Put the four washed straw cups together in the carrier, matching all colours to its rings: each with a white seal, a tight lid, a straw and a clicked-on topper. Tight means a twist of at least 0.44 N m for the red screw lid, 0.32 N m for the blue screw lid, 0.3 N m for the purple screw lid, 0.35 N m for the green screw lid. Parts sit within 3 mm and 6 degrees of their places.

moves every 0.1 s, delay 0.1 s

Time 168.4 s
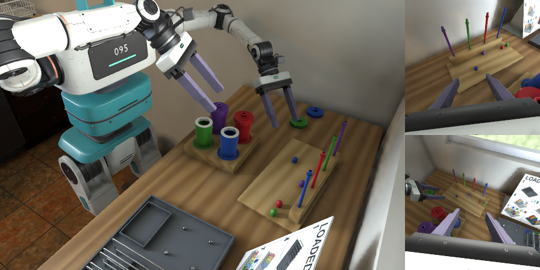C538 R506608419565575491477508403078e412553371 L571659465532572439414495449082e515602572

R506530512502483491500e493529480 L530508534504482505500
R506530512502483491500e495532482 L529508533504482504500
R506529512502484491500 L528508533505482504500
R505529512502484491500 L528509534505482505500
R505529512502484491500 L528508534504482505500
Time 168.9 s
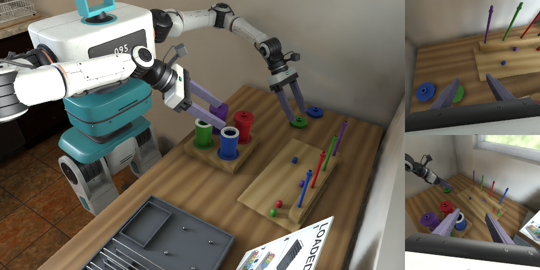C538 R510625426576563515510512401078e409569361 L587664484543580458437493423082e514601573

R505530512502484491500 L527509534504482504500
R504529512502484491500e495533492 L527509534504482504500e507501492
R504529512502484491500e495529494 L528508534504482505500
R504529512501484491500 L528507535504481505500
R503531512501484491500 L527509535505482505500
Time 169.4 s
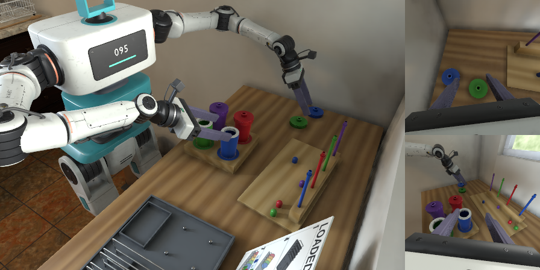C538 R512641433577549541541510409078e407588356 L602668503546586479467494406082e517603570

R503531512502483491500 L527508534504483504500
R503531512502484491500 L525507532504484503500
R503529512502485491500 L519505525503488502500
R502527511502486493500e519509509 L512503515502492502500
R502520508501490495500e516505508 L506502509502495501500
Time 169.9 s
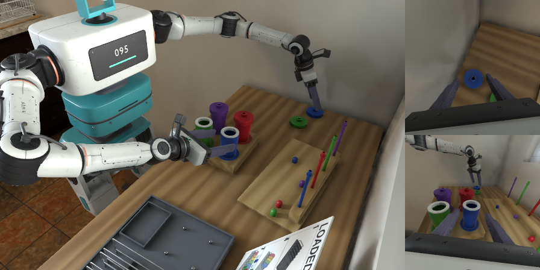C538 R514658439568535564567504426078e410601357 L615672519542590497495499400082e522606562

R501512505500494496500e511505506 L503501504
R499508503500496498500 L501500502
R500503501
hold
R501500501500500500500 L500500500
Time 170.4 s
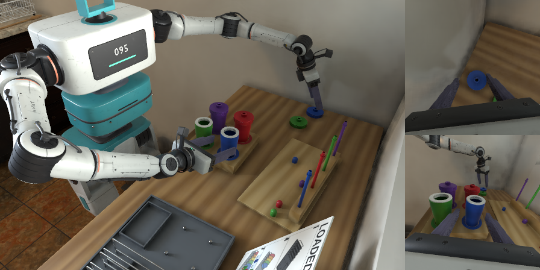C538 R514663441564531570574501433078e416603360 L616672520542591499498500400082e523606560

hold
R500500500
hold
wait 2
L501501499500500502500
L501501497500500505500
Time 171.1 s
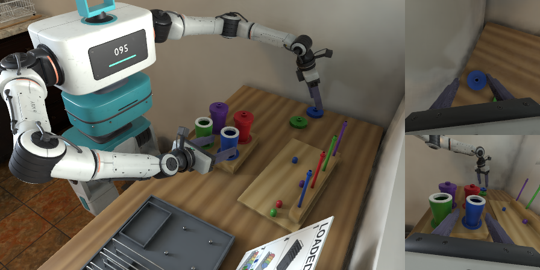C538 R514663441564531571574501433078e416603360 L616672520542591499498500400082e523606560

L500501494500500508500
L500501493500501510500
L500501494500501508500
L500500496500500506500
L499500499
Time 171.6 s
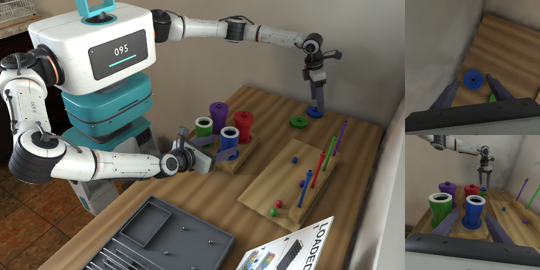C538 R514663441564531570574501433078e416603360 L616673518528596499497500400082e528607550

L500500499501500502500
hold
L500500499
hold
hold
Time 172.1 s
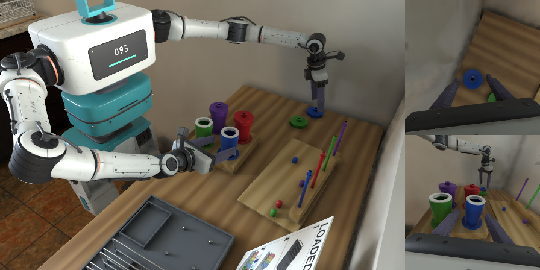C538 R514663441564531571574501433078e416603360 L616673517525597499497500400082e529607546

hold
hold
R506503503 L500507501
R512506507 L500514501
R515508513 L501520500499501500500
R515508516 L500522500
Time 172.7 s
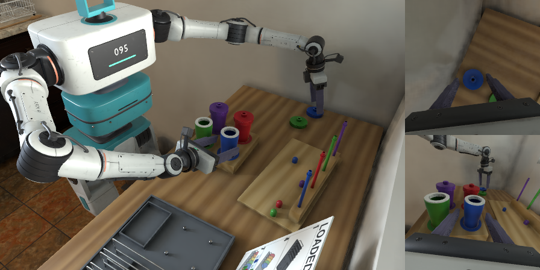C538 R517665443563531571574501433078e419604361 L616677517525597499497500400082e529608546

R511505512 L500516500
R507503507 L500509500
hold
hold
hold
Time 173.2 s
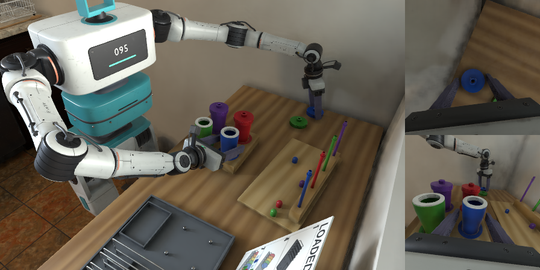C538 R522667448564531571574501433078e424607366 L616683517526597498496499400082e529610545

R500500500500500499460 L500500500500500500460
R500500500500500500460 L500501500500500500460
R500500500500500500460 L500501500500500500460
hold
hold
R500500500500500500460 L500500500500500500460
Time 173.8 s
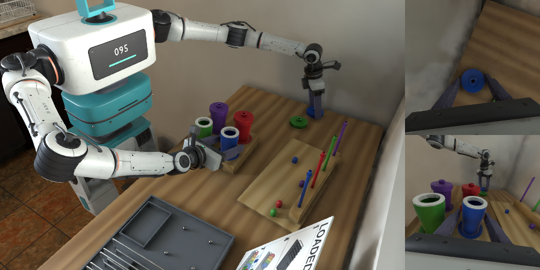C538 R522667448564531571574500433062e424608365 L616683518526597498496499400069e529610545

R500500500500500500490 L500500500500500500490
R500500500500500500490 L500500500500500500490
R500500500500500500490 L500499500500500500490
L500494500
L500488500
L500481500
L500477500
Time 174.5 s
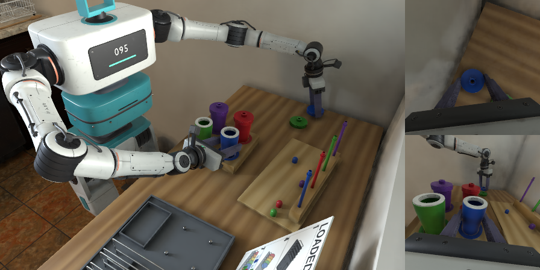C538 R522667448564531571574500433056e424608365 L616681517526597498496499400068e529610546

L500482500
L500490500
hold
hold
hold
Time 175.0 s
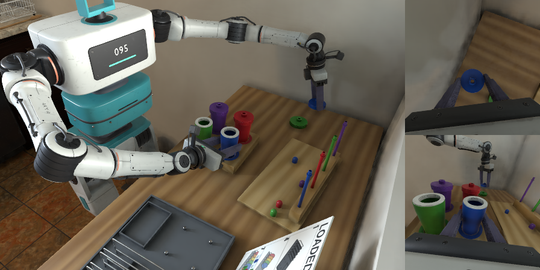C538 R522667448564531571574500433056e424608365 L616673517526597498496499400068e529607547

L495494496500502500500
L488487492500505500500
L479477487500510500500
L471470482500514500500
L467465478500516500500
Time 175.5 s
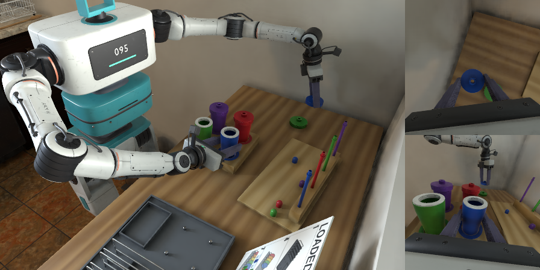C538 R522667448564531571574500433056e424608365 L609666513526596496485500401068e527605552

L465464477500516501500
L463466476500517502500
L460469475500518502500
L458474474499518501500
L457479472499517501500
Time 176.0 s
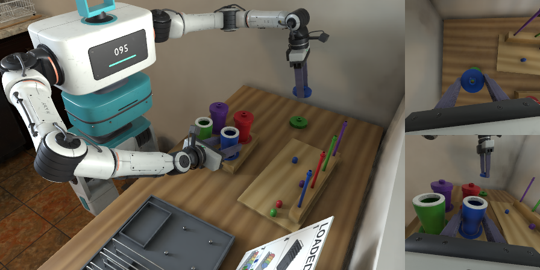C538 R522667448564531571574500433056e424608365 L589648500524596488455500411068e523600561

L455485471500517501500
L453490470500518501500e500494501
L453495470500517501500
L452498470500517501500
L452500469499517501500
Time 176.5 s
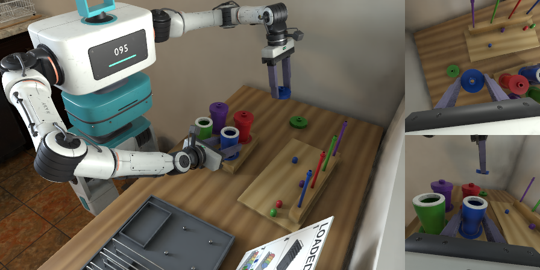C538 R522667448564531571574500433056e424608365 L564642485519596482429501429068e522598563

L452500470499517501500
L452500470500517501500
L452500470500517501500
L453501470500517501500
L453503471500517501500
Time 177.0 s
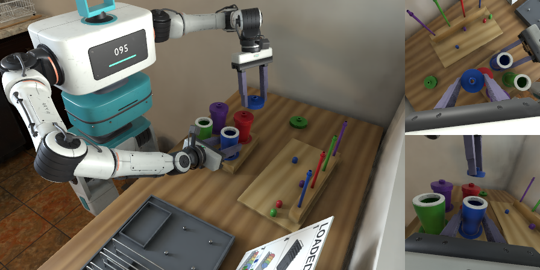C538 R522667448564531571574500433056e424608365 L538642469512597477410500455068e525600557

L456507473500516501500
L462510477500515501500
L474511484499512501500
L485510491499507500500
L493507497500504500500
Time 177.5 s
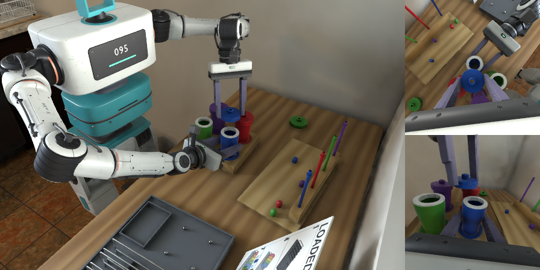C538 R522667448564531571574500433056e424608365 L519646457505597474402500480068e530603545

L497504499
L500502499
hold
hold
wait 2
L501501494
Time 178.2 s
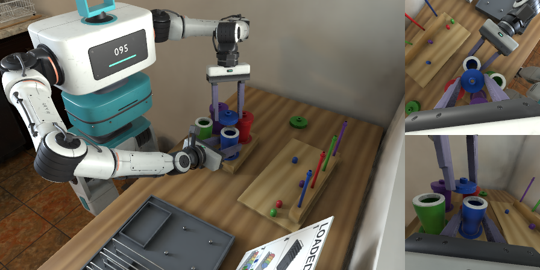C538 R522667448564531571574500433056e424608365 L518648456504597475402500483068e530604544

L501502486
L502503480e505500482
L503504478
L503503479
L502502483
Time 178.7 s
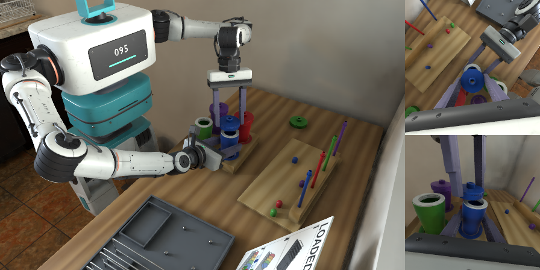C538 R522667448564531571574500433056e424608365 L518649449504597475402500483068e532605536

L501504491
L500507498
L500508500
L500507500
hold
